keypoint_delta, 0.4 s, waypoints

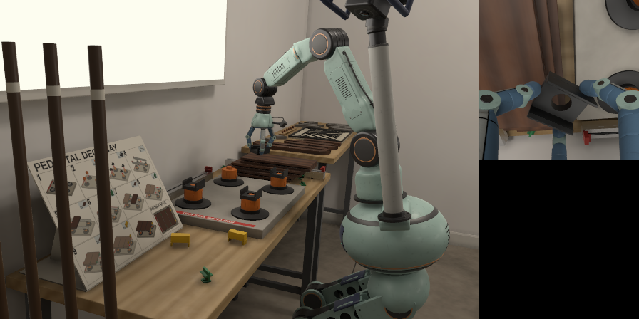R 102 351 1779, -1 100 2, -84 0 -55, 54, tips 0 -33 146, 31 18 146, -31 18 146. Base. Camera 499, 1 22 98, 100 -5 0

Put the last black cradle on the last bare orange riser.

R404497418465499510531499488t500509498i482493495m518493495 B500500500
